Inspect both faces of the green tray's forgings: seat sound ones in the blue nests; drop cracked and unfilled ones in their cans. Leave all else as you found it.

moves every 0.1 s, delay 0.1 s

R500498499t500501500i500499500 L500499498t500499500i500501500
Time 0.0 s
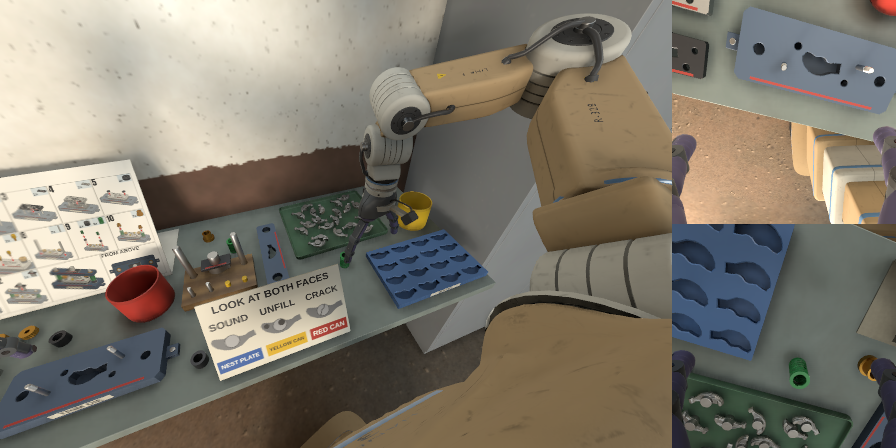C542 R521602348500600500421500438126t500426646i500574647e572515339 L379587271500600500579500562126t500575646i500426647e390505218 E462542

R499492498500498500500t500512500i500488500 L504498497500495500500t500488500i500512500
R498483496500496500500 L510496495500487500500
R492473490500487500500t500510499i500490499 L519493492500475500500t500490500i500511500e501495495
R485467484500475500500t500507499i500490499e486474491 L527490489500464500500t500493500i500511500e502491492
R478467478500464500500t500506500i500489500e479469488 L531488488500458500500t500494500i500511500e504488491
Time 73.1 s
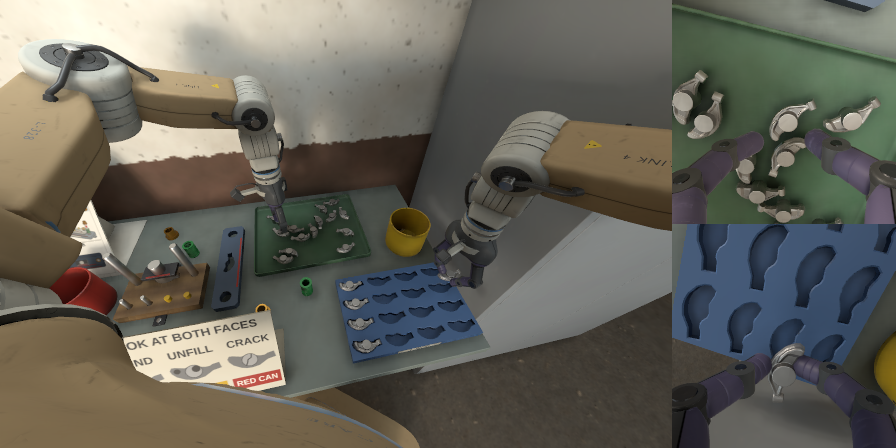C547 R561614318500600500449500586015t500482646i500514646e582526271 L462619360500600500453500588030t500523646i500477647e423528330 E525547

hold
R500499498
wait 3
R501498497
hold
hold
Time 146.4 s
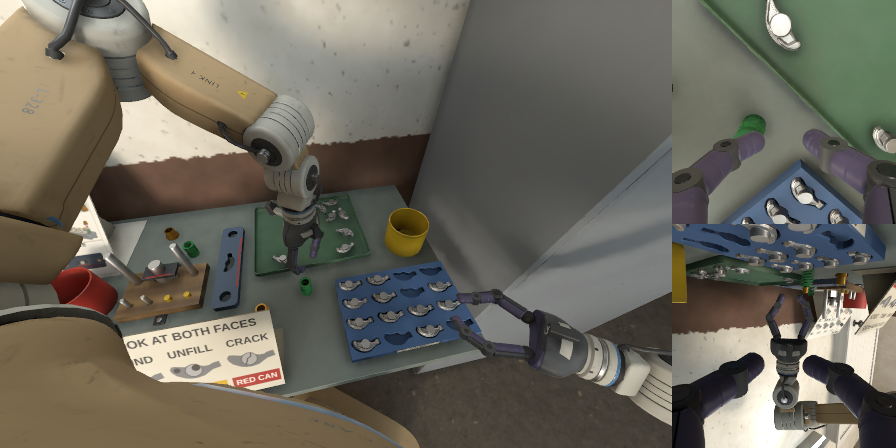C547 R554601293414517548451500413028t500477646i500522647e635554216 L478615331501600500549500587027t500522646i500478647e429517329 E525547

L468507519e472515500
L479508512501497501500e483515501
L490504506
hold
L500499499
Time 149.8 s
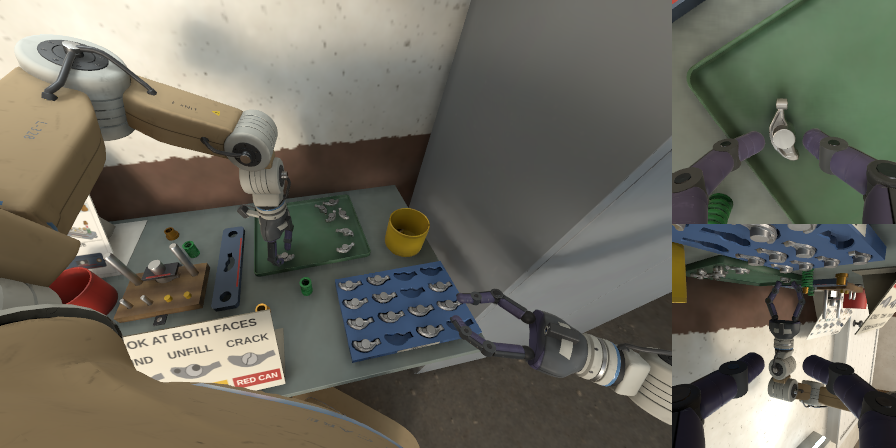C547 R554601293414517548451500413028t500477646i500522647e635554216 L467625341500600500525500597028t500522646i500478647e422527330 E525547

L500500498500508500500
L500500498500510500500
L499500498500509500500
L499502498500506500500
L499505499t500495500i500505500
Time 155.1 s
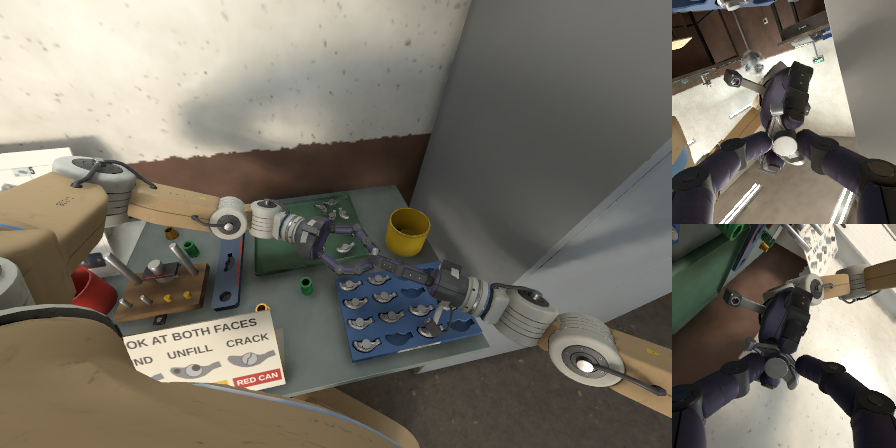C547 R520593314410500543473423442020t500480646i500516647e617570243 L516594316591500459539471587015t500515646i500484646e406561322 E525547

Rt500509498i500492497 Lt500492497i500512496
Rt500509497i500490496 Lt500497499i500504499
Rt500510497i500488495 Lt500501500i500499500
Rt500511496i500486494 L500499499t500504500i500497500
Rt500510497i500488496 Lt500505500i500497500
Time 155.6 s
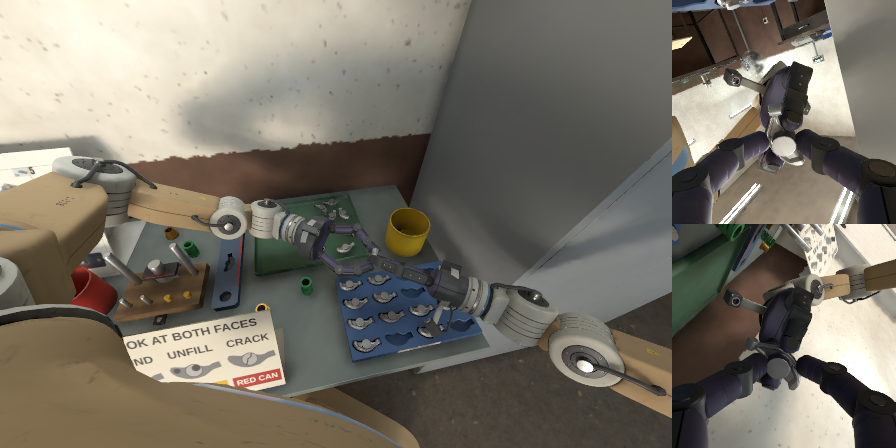C547 R519593314410500543473423442019t500481646i500516646e617570243 L516594316591500459539471587020t500517646i500481647e406561322 E525547

Rt500506498i500493498
hold
Lt500501500
Lt500501500
hold
R502498498 L498498500t500501500
R508498495 L492498502
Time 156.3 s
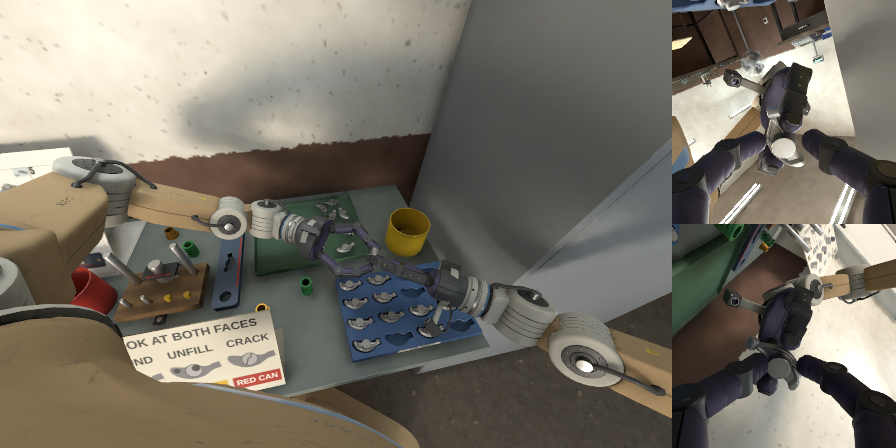C547 R520593313410500543473423442019t500481646i500517647e617570243 L515594316591500459539471587026t500522646i500479647e406561322 E525547

R514499492500500499500 L485498506500500501500i500499500
R516501489500500494500e512485493 L481498511500500506500
R513503488499499487500 L480498517500500514500
R509506487498499478500 L479497524500499523500
R506509485498498472500t500507498i500490497 L478497529500498530500
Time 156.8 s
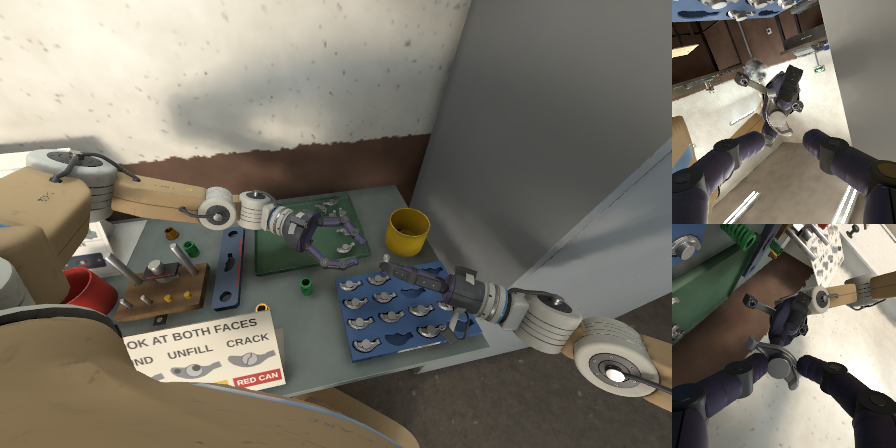C547 R526595309410511542464426443019t500481646i500517647e624561240 L507595322591511459543477587027t500522646i500478647e400552321 E525547

R505509483497496467500t500508497i500489496 L478496532501496534500
R505511483496494465500t500509497i500487495 L479496532501494536500
R504511484496492463500t500510496i500485494 L479495533502492538500
R502512484495491464500t500511496i500484494 L480496533503491538500
R501513485494491464500t500508498i500489496e458443538 L482497533504489537500e539455512
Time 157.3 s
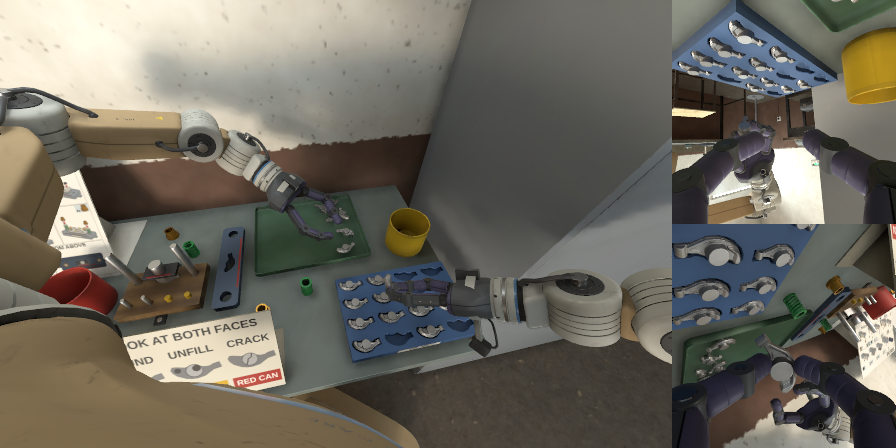C547 R528603301429562533433455441001t500489643i500506643e620536250 L495595340572562468539502592027t500522646i500478647e404532324 E525547

R501513485492490465500t500505499e447447538 L484497531505488535500
R501514485491489465500t500498503i500504504e436454536 L483497531507487535500
R500511488492491472500t500499503i500503504e443470527 L487497524507489529500
R499506493495495485500t500501502e467485514 L494498513505494517500
Rt500504500i500498501
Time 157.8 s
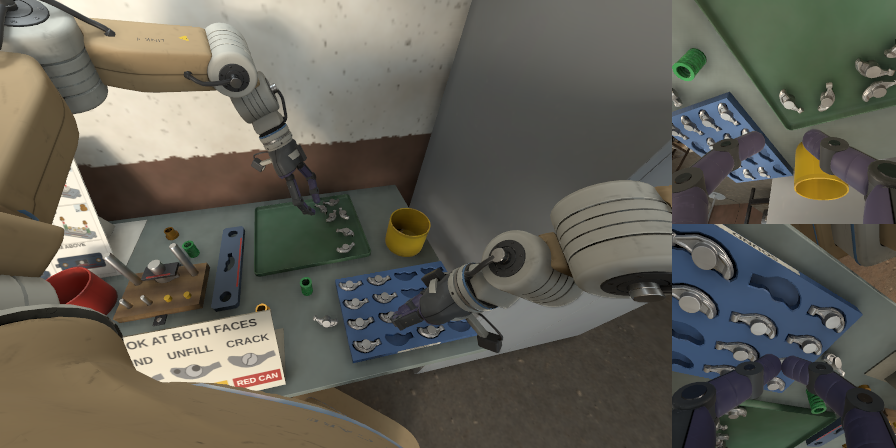C547 R530610295469594515428487432001t500490646i500507646e595517264 L486595355533593485516510598027t500522646i500478647e424515327 E525547

Rt500505500i500497500
Rt500503499i500495498
R500499499t500505498i500492497 L500498498
Rt500504498i500494497
Ri500494498
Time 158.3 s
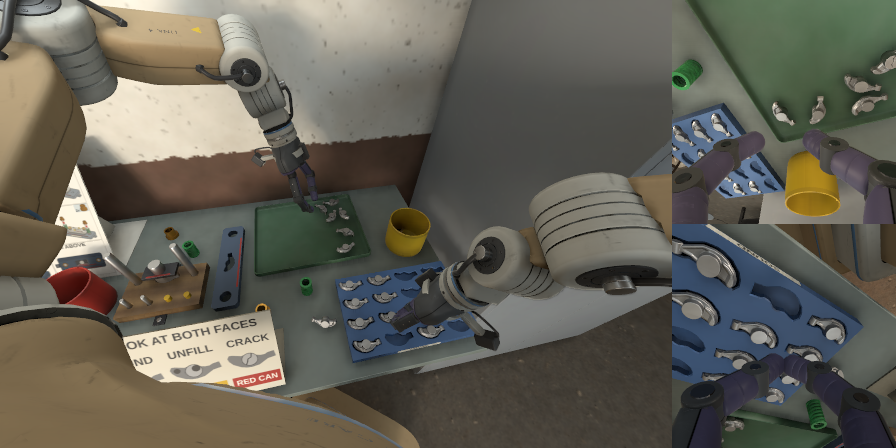C547 R530610295470594514428487432000t500493646i500506646e595517264 L486595355531594486516509598027t500522646i500478647e424515327 E525547

hold
hold
R504493498503499504500t500501499i500497498 L503502488501500503500t500501501
R510488497507497508500t500490500i500509500 L506507476502500507500
R518486496512495515500t500479501i500525501 L511512459503499512500t500501500i500499500
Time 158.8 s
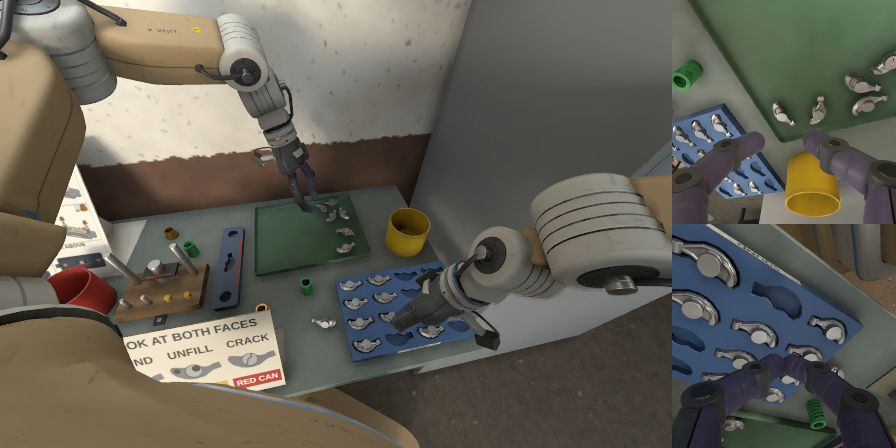C547 R531609294467593516429486431000t500492646i500506646e600517261 L487596353528595487515509598028t500523646i500478647e425514327 E525547

R523488495516493520500t500475501i500532501 L515516447504499516500
R527490495520493524500t500478500i500524500 L517519440505500519500
R528491495523493526500 L517522437505500520500
R529493496524494526500 L516523437505499520500e571500493
R529495497525494526500e531547437 L515525436505499520500
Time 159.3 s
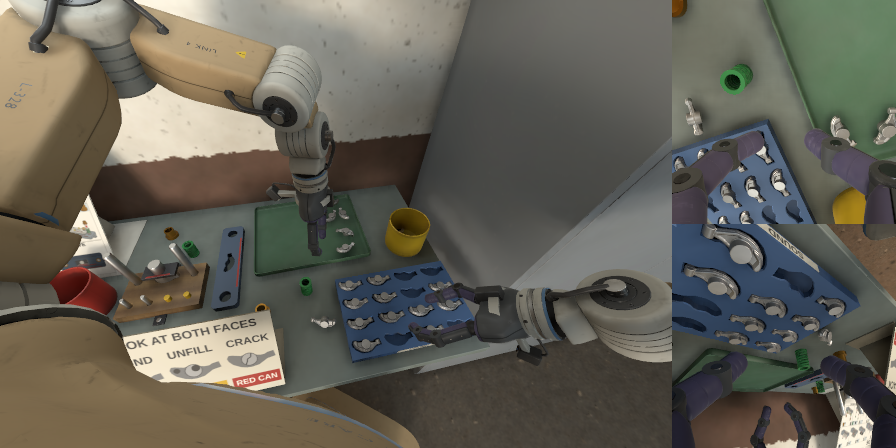C547 R543603293430560538445487418059t500462646i500537647e631537233 L494607322495600496512505599029t500523646i500477647e448513327 E525547

R527496497525496523500 L514524441505499518500
R524497497523497521500 L513525446505500516500e576514469
R517498498518498516500 L508522460503500512500e557512470
R511498499513499512500 L504517474502500508500
R504498500 L501509488
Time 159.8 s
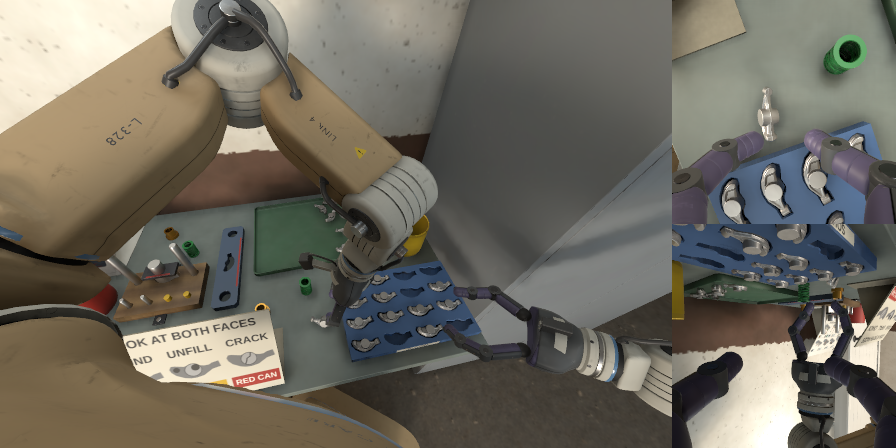C547 R553601293415522548451499413060t500461646i500538647e634552217 L499618301471596503511500599030t500523646i500477647e480519315 E525547

hold
hold
L499499500500500500500
hold
hold
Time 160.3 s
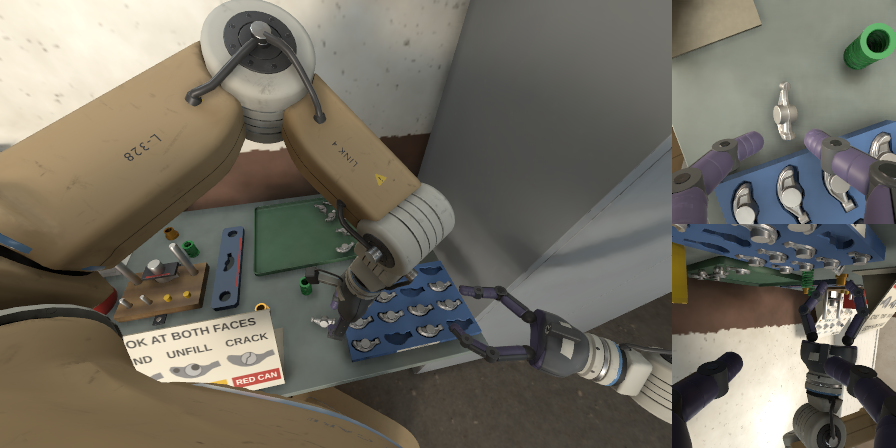C547 R554600293414518548451500413060t500461646i500538647e635553217 L499620299469595503511500599030t500523646i500477647e482520314 E525547

hold
hold
L498499500
R497498500 L497499500
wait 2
R498499499501500500500
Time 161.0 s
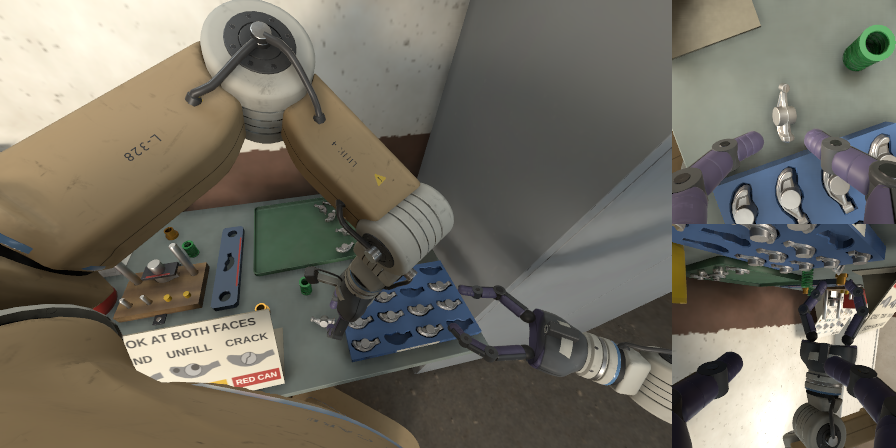C547 R554600293414518548451500413060t500461646i500538647e635553217 L499620299469595503511500599030t500523646i500477647e482520314 E525547

hold
L497502500
L494509500500501500500
L492515500500502500500
L492515500
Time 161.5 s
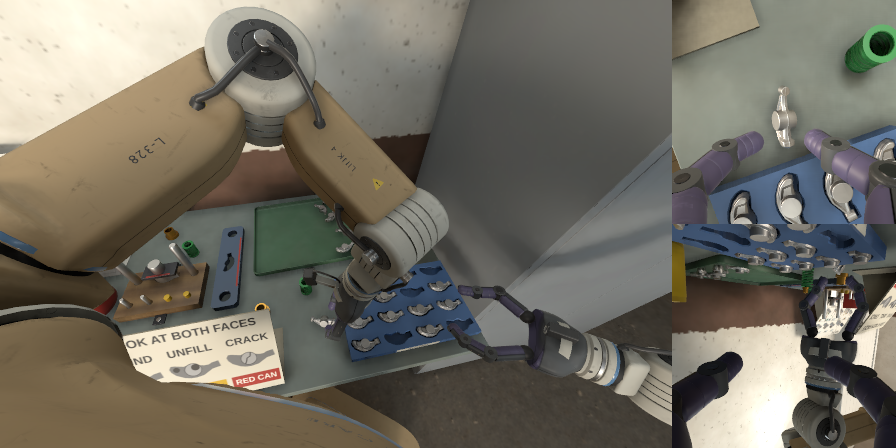C547 R554600293414517548451501413060t500461646i500538647e635554217 L497623299469595504512500599030t500523646i500477647e482522315 E525547

L494512500
L496509500
L497506500t500495500i500506500
L497503499
L498501500t500495500i500506500
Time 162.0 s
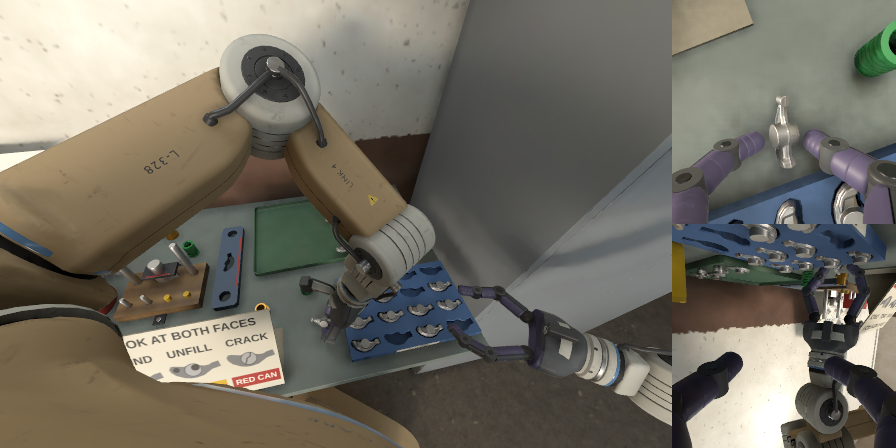C547 R554600293414517548451500413060t500461646i500538647e635554217 L496628299469595504513500599022t500520646i500481647e482526316 E525547

L498500500t500495500i500506500
Lt500495500i500506500
Lt500495500i500501500
Lt500497499i500506498
R495498500501499500500 L499497500t500494497i500512495
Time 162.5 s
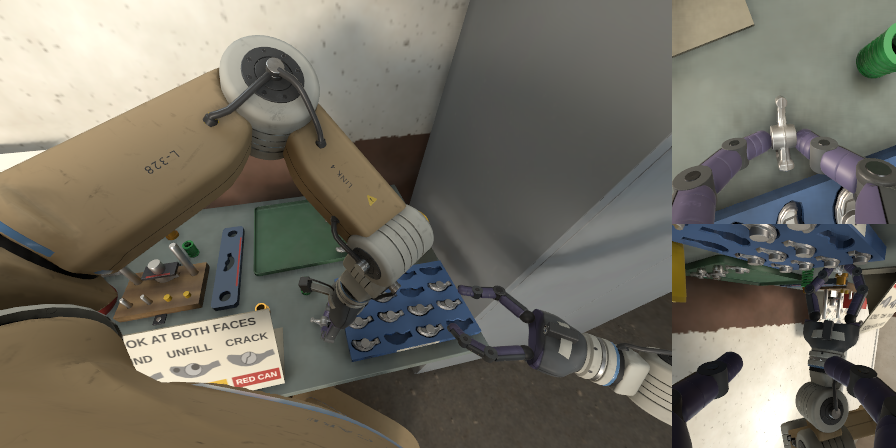C547 R554601293414517548451500413060t500461646i500538647e635554217 L495628299469595504512500599015t500515646i500483647e482526316 E525547

R488498500504498500500 L499488500t500491495i500519492
R477498501507497499500 L499481500499502499500t500494497i500512495
R464498501512496499500 L499479500497507499500t500497499i500506498
R458497502514496499500 L499480501495516498500t500496499i500507498
R462498502513497499500 L499480502492527496500t500495498i500509497
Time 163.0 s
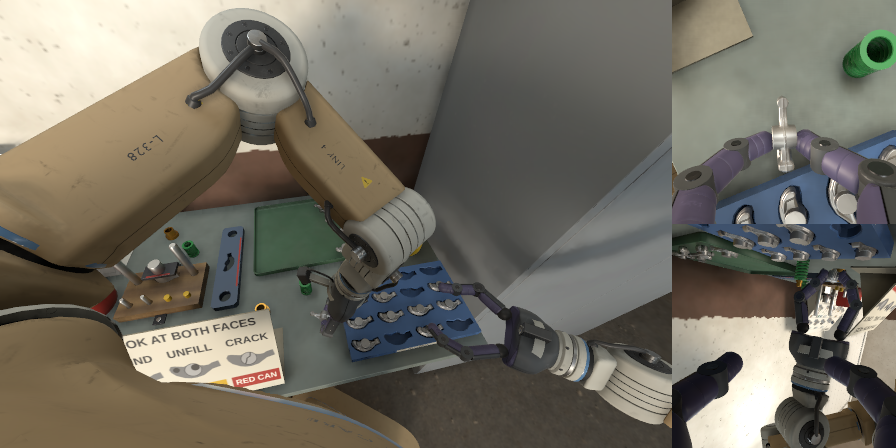C547 R539600294411510545457516411060t500461646i500538647e631559224 L496620300472596504528504596013t500515646i500485647e479520317 E525547

R467498502511497499500e488512522 L500479503489537495500t500493497i500510496
R470498502510498499500e487511521 L501477504488543494500t500492497i500512495
R471498503509498500500 L501477504489546494500t500491497i500514494
R474498502508498500500 L500477504490547493500t500491496i500515493e478476500
R475498503507499500500 L500477504491549493500
